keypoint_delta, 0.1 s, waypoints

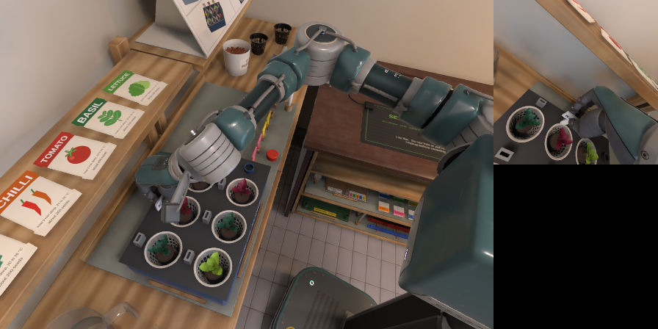R -156 525 287, -6 100 2, -95 -7 32, 0, tips 15 40 124, 24 54 125, 6 53 125, -10 43 56, -22 42 51. Base. Camera 731, 4 81 59, 100 -5 0

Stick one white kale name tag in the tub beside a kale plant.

R442511447508500496508501496t503518492i498490496m499490495r500500500l500500500 B500500500
